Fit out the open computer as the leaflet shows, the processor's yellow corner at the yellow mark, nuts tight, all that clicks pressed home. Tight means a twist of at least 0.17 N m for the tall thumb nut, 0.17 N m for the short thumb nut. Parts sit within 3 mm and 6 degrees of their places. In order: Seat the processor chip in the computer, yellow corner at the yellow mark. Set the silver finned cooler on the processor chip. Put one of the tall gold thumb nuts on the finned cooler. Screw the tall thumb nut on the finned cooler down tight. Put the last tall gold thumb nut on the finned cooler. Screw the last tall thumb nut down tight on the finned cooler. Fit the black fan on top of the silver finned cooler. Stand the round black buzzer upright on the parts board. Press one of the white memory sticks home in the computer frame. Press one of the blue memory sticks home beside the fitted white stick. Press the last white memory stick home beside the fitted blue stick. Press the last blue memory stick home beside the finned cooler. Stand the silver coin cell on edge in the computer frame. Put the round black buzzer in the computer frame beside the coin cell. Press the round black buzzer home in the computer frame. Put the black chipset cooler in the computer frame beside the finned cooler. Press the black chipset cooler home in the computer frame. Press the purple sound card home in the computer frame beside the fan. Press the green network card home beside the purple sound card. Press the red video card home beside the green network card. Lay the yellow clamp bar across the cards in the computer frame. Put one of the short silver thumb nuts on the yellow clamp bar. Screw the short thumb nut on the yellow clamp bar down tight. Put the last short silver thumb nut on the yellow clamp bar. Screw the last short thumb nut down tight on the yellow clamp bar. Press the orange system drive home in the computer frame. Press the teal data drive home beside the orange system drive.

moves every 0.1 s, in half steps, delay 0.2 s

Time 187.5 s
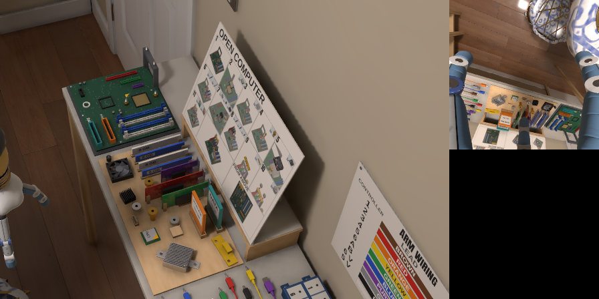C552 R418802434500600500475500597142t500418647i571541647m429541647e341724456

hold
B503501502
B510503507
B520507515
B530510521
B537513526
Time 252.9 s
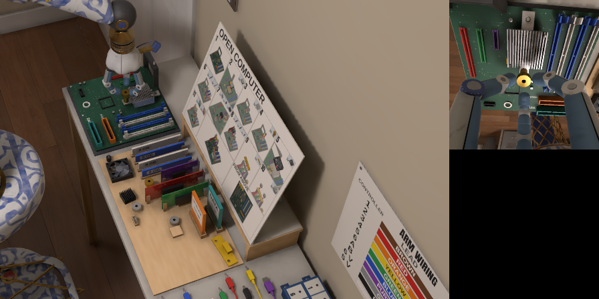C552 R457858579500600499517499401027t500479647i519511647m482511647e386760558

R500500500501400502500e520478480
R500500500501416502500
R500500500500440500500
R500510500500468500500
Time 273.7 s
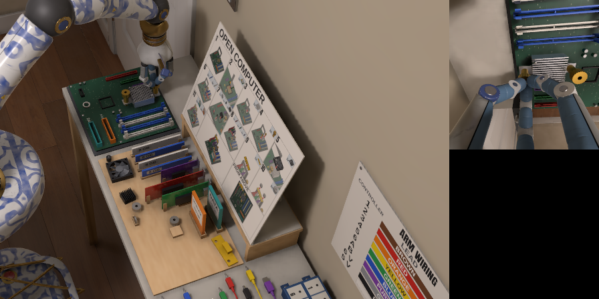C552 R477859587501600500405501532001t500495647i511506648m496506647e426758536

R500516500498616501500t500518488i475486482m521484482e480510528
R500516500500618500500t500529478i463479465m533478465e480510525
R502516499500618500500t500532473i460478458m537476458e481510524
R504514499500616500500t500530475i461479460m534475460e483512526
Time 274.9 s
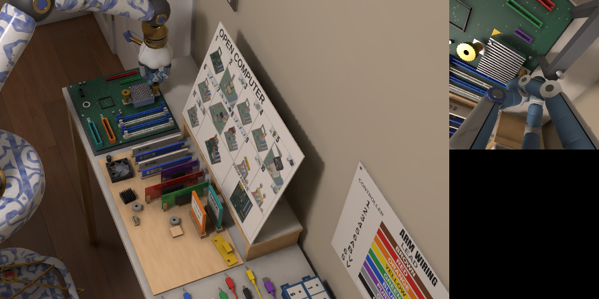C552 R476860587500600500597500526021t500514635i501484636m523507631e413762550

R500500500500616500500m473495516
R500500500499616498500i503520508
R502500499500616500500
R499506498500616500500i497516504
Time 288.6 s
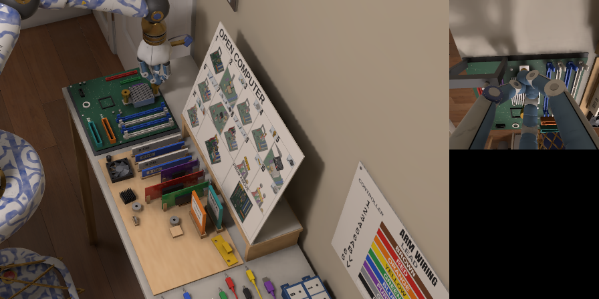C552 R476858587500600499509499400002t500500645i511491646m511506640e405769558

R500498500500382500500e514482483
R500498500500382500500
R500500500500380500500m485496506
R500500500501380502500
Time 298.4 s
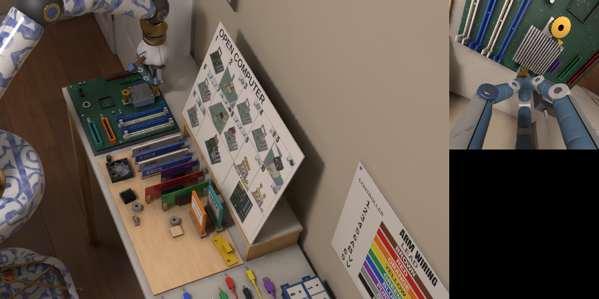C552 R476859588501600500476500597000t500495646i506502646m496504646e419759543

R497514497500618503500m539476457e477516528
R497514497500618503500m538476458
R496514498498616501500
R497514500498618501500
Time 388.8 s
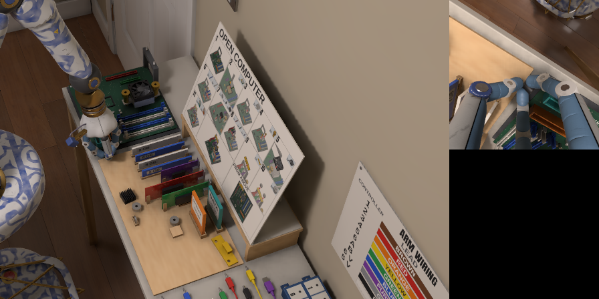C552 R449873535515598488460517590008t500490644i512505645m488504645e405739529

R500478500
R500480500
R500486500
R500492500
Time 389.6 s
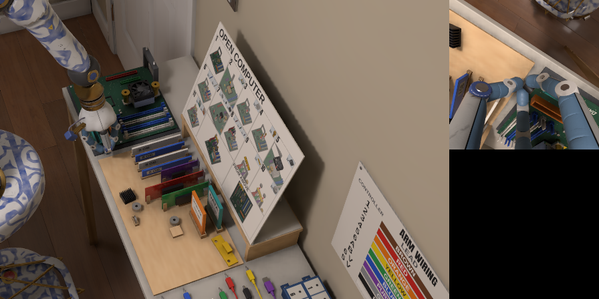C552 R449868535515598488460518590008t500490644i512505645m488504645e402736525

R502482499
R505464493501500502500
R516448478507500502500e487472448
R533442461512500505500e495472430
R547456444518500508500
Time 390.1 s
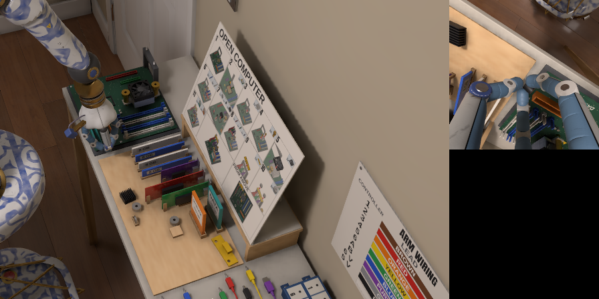C552 R450863534515598489460516590008t500490644i512505645m488504645e399732519

R555476432520500511500
R559486428523500512500
R562488428525500510500
R562490425522500510500
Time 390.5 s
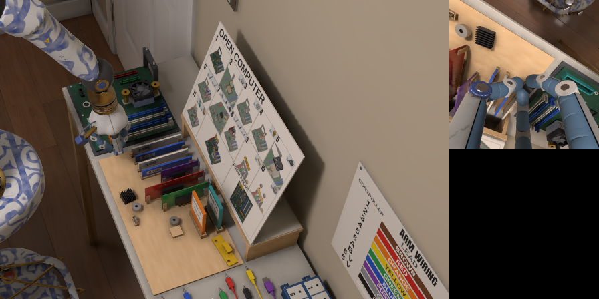C552 R459855522508600502459501591008t500490644i512504645m488504645e405730505

R559492425522498510500
R559492425525498510500
R559492425525500510500
R561492426523500512500
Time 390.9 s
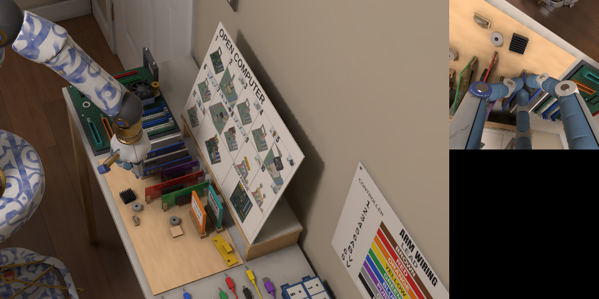C552 R472853507500598520459482590008t500490644i512504645m488504645e417733495

R559494428523500512500e567542458
R561496426523500509500
R559500428523500509500
R553518433522500510500
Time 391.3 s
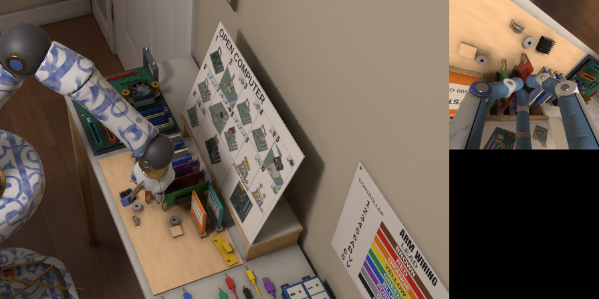C552 R484851491492593537462463585008t500490644i512504645m488504645e431742485

R545540442518500508500
R533562461512500505500
R519572479507500502500
R508562493
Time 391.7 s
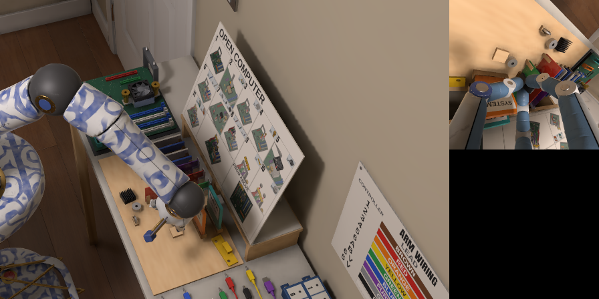C552 R495856478485586550464449578008t500490644i512504645m488504645e444758473

R502546499
R498528501
R498514501
hold
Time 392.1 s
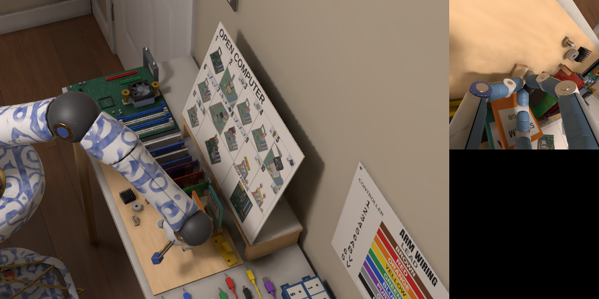C552 R496868477484584552465447577008t500490644i512504645m488504645e448764471

hold
hold
R500506500503502497500
R501512502505504496500
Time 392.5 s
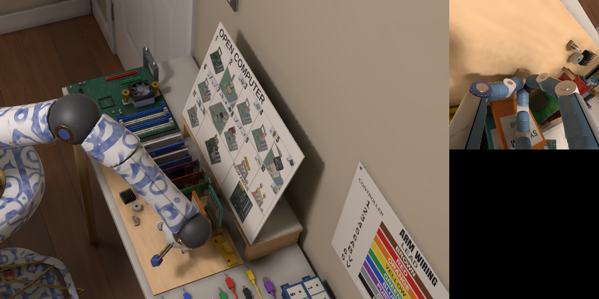C552 R496869477485584551465447577008t500490644i512504645m488504645e448764471

R501514502505504496500
R500512500
R499510498
R500508500
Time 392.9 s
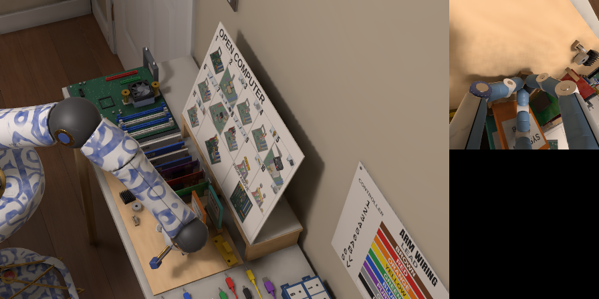C552 R496872477488583554465445576008t500490644i512504645m488504645e448766469

hold
hold
hold
Ri494499498m505500498
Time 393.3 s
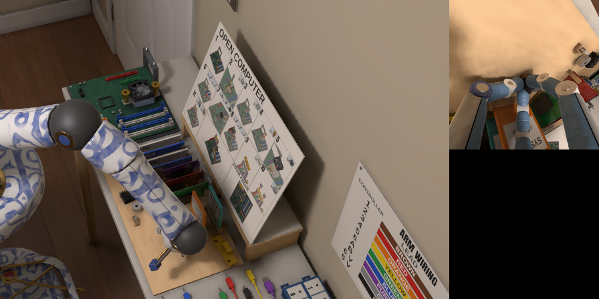C552 R496873477488583554465446576007t500491644i512505645m488504645e449766469

Rt500497502i497501500m502501500
Rt500492503i503504501m497505501
R501500502t500491502i504504501m495505501
R501498502t500490502i505505501m494506501
R500496500t500490502
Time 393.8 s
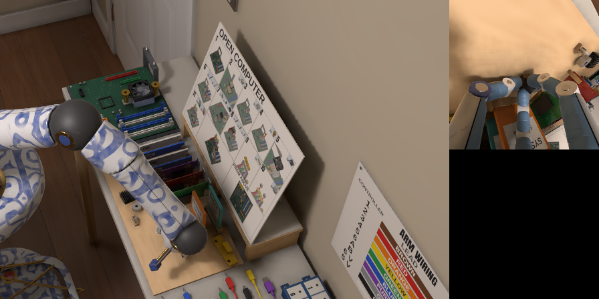C552 R496873477488583554465445576014t500487645i514508646m486507646e449766469

Rt500490502i502502500m498502500
Rt500490502i501500500
R500500500t500491503
Re502502506
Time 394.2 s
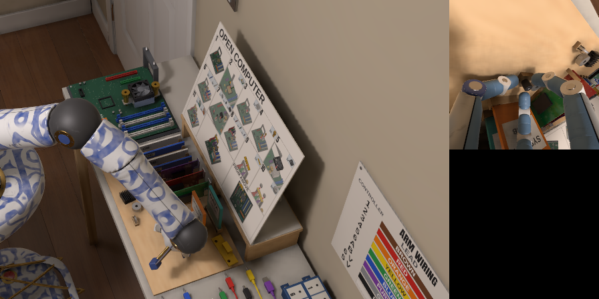C552 R496872477488583554465446576024t500482645i517511647m482511646e448766469

Rt500492503
Rt500492503
hold
R500494500t500491504
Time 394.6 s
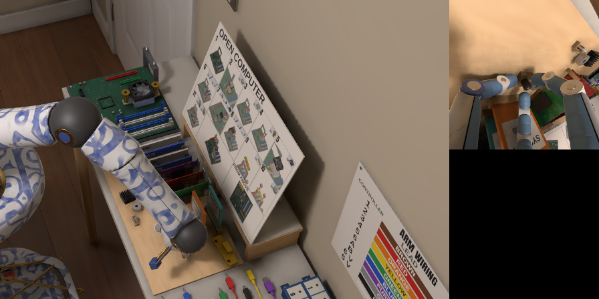C552 R496872477488583554465446576025t500480645i518510647m483511646e448766470

R500478500
R500456500
R500438500t500502500
R498428504500506503500t500506498
R496426511497514508500t500507498
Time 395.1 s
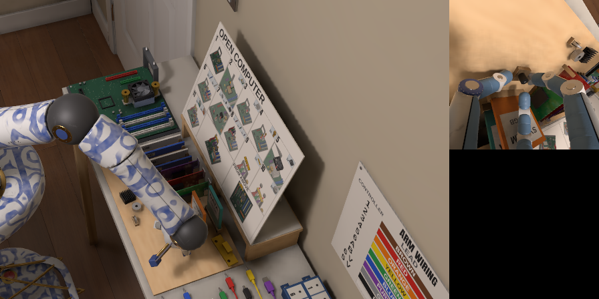C552 R496865477488583554465446576030t500472649i518510647m483511646e445761470

R494434526490530519500t500506498i499499500m500499500
R488448547482552531500t500511495i489494494m510494495
R485466566477572538500t500504499i498499500m501499500e470456576
R483486573474582541500t500506498i492496497m507496497
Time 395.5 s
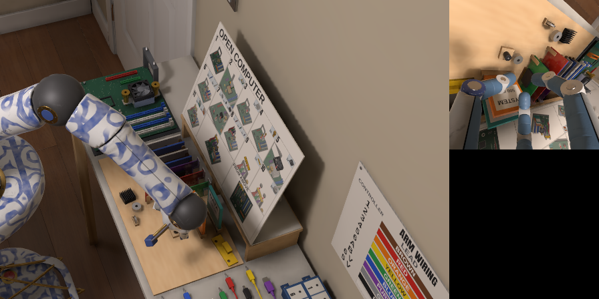C552 R495851481489585551484448584025t500480647i517510647m483510646e439751478

R482500574473588542500t500514494i483490490m516490490
R482508574473592539500t500501500i499499500m501499500
R480510575473594536500t500507497i491495495m509495496
R480510575474596531500t500492504i509506505m492505505
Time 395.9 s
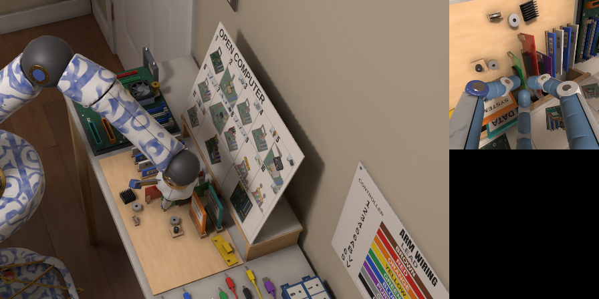C552 R492848496491591540550469581000t500491643i506503641m493503641e433744494

R482510577474598528500e469492580
R480510575477598525500e468500583
R482512577477600522500m496503502
R482512574476600518500
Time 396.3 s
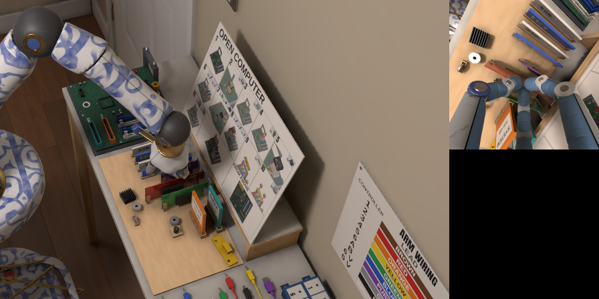C552 R488851512494596527595497530013t500485646i512507645m488507645e426743511

R482510574478600514500
R480510575478600511500
R482514574480600507500e458530589
R482520574480600504500
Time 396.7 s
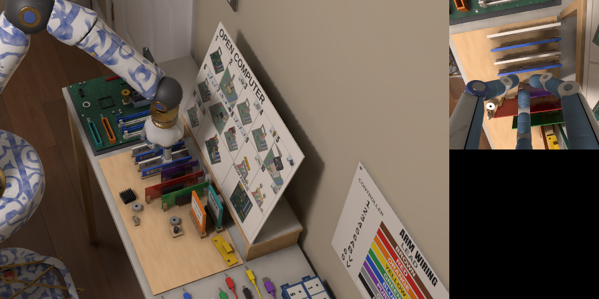C552 R484853527497599513590508458018t500483647i514509646m485509646e418745528

R486528560484582500500
R492534536490550498500
R497530515496524498500
R498518504
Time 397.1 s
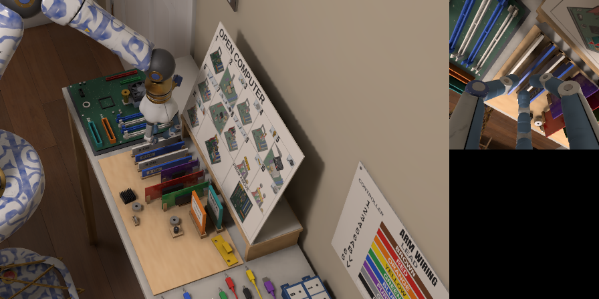C552 R481858541499600501547501412018t500483647i515509646m485509646e412753543

R498508501
hold
hold
R502500499
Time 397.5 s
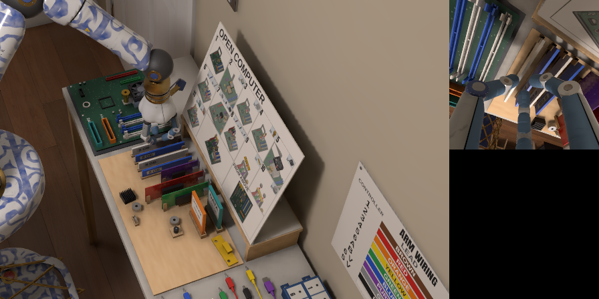C552 R481862542500600500542500409018t500483647i515509646m485509646e412755544

hold
hold
hold
R496510501
R493522501
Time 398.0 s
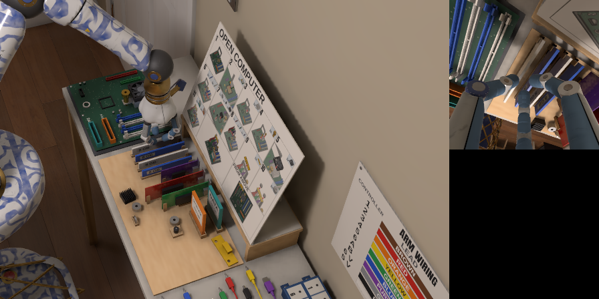C552 R481862542500600500542500409018t500483647i515509646m485509646e413755544

R494526500
R497522500
R500514500
R500508500
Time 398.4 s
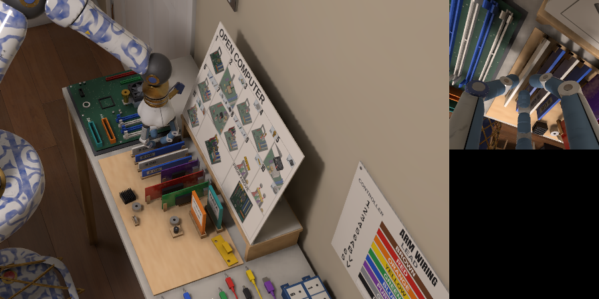C552 R480866542500600500542500409018t500483647i515509646m485509646e414757545

R500504500
hold
hold
Rt500505500i496498500m504498500
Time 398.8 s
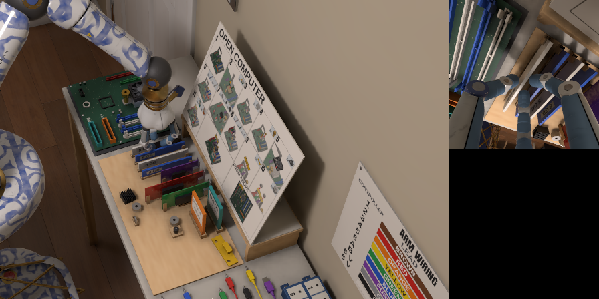C552 R480868542500600500542500409018t500483647i515509646m485509646e414757545

hold
Rt500505500i496497500m504498500
Rt500505500i496497500m504497500
Rt500501500i496497500m504497500
Ri495497500m505497500
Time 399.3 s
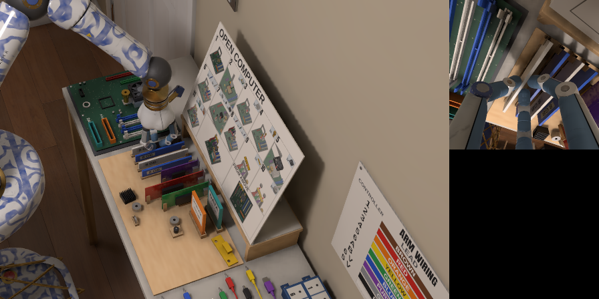C552 R480868542500600500542500409010t500488647i511507647m489507647e414757545

Rt500500499i499499499m505496499
Rm504497499
Rt500516492i484490489m516490489
Rt500528482i470482474m529483474
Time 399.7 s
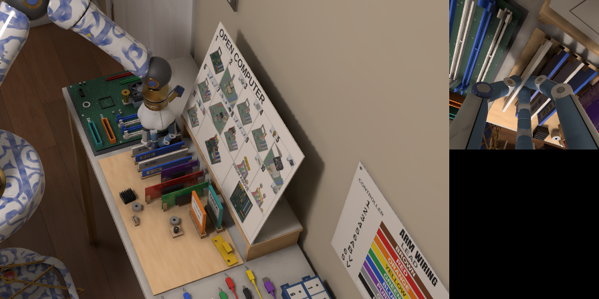C552 R480868542500600500542500409006t500487647i509506647m492505647e414757545

Rt500535473i463477461m536478460
Rt500534474
Rt500533475i465478462
Rt500532476
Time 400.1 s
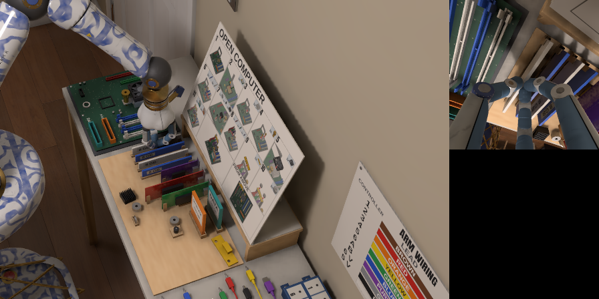C552 R480868542500600500542500409000t500490646i505505645m495505645e414757545

hold
hold
R500484500
R500462500
R498432501
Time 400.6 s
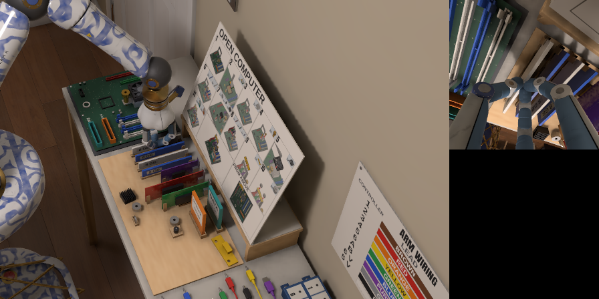C552 R480867542500600500542500409000t500490646i505505645m495505645e414757545

R497410505e464466486
R490406519
R485420534
R480460547
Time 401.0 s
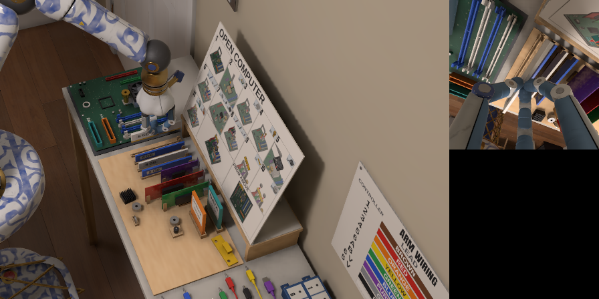C552 R479850544500600500542500409000t500490646i505505645m495505645e407750542

R478502551
R481540543
R488560529
R495558512
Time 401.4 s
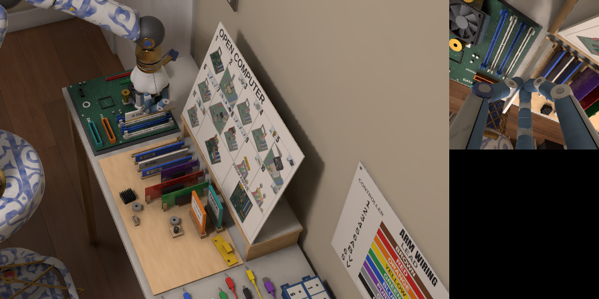C552 R475848554500600499542499409000t500490646i505505645m495505645e402750544

R498542504
R500524500
R500512500
R500506500
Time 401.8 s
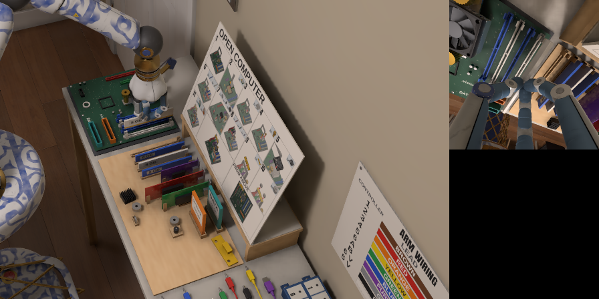C552 R474858555500600499542500409000t500490646i505505645m495505645e405754547

hold
hold
hold
R499506498
R499514498499502498500
